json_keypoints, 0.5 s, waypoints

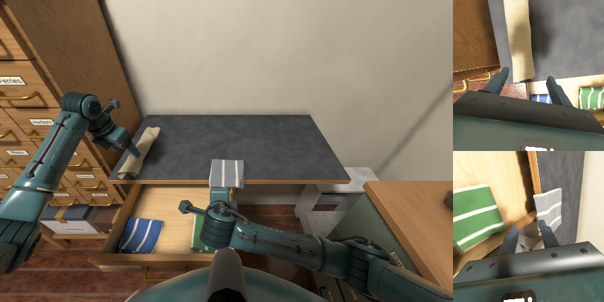R 436 18 884, 75 0 -67, 67 0 75, 44. L 573 341 964, 29 -3 -96, -33 -94 -7, 78. Base. Head 0 42. Camera 113 0 1379, 74 0 -67, 0 -100 0
{"right": {"points": [346.0, 17.7, 963.9, 414.5, 17.5, 860.4, 456.8, 17.7, 907.9]}, "left": {"points": [538.1, 344.0, 1079.0, 557.1, 294.8, 960.7, 589.0, 386.6, 967.9]}, "base": [0.0, 0.0, 0.000], "head": [0.001, 0.735]}

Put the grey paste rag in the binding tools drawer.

{"right": {"points": [369.3, 2.9, 935.1, 460.2, 3.0, 850.5, 490.1, 3.5, 906.6]}, "left": {"points": [627.7, 353.7, 1057.4, 665.1, 306.6, 942.7, 665.1, 404.1, 944.1]}, "base": [0.1, 0.0, 0.000]}
